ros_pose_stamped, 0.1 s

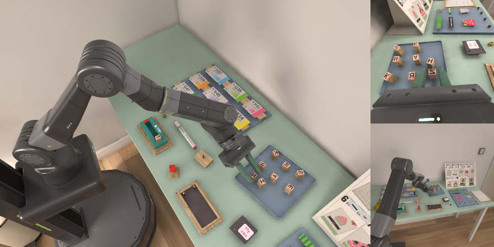R 653 -379 843, 21 -75 -63, -96 -27 0, 30. Base. Camera 378 -638 1651, 17 56 -81, 90 -43 -11
pose: {position: {x: 0.6534, y: -0.3790, z: 0.8425}, orientation: {x: 0.718, y: -0.545, z: 0.346, w: 0.259}}
gripper: {position: 0.0301}
base: {forward: 0.0000, left: 0.0000, turn_left: 0.000}

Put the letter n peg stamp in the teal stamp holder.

pose: {position: {x: 0.6538, y: -0.3785, z: 0.8424}, orientation: {x: 0.719, y: -0.545, z: 0.346, w: 0.259}}
gripper: {position: 0.0131}
base: {forward: 0.0000, left: 0.0001, turn_left: 0.000}
